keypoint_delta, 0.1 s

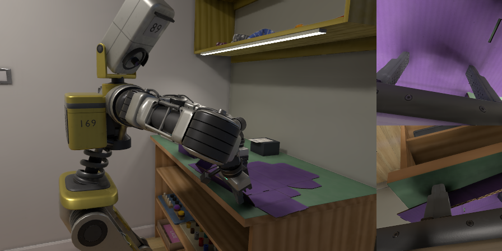R 174 375 799, 30 90 33, -44 -18 88, 0. L 203 385 1060, 0 100 0, -44 0 90, 100. Base. Camera 400, 0 17 99, 100 -2 0

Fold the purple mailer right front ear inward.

R508501502501501496497499504 L500512501500500500499500500 B500500500
